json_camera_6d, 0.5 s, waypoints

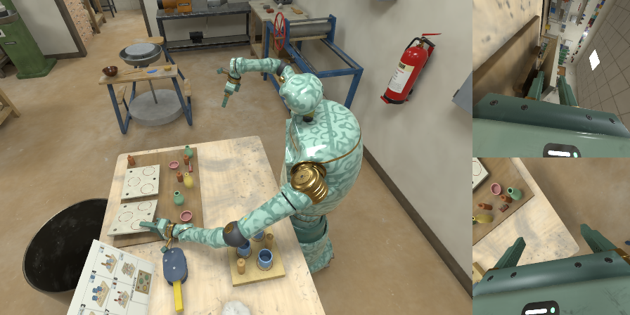R -53 -323 1366, -30 61 73, 22 -70 68, 110. L -420 313 1125, -97 -8 21, -10 -70 -71, 29. Base. Camera 1828, -3 -70 -72
{"right": {"position": [-0.053, -0.323, 1.366], "rotation": [-0.927, -0.368, -0.077, 0.221, -0.700, 0.679], "gripper": 0.110}, "left": {"position": [-0.420, 0.313, 1.125], "rotation": [-0.208, 0.713, -0.669, -0.097, -0.696, -0.712], "gripper": 0.029}, "base": [0.000, 0.000, 0.000]}

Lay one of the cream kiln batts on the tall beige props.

{"right": {"position": [-0.052, -0.323, 1.366], "rotation": [-0.929, -0.359, -0.084, 0.209, -0.699, 0.684], "gripper": 0.110}, "left": {"position": [-0.420, 0.312, 1.125], "rotation": [-0.209, 0.713, -0.670, -0.093, -0.696, -0.712], "gripper": 0.000}, "base": [0.000, 0.000, -0.001]}
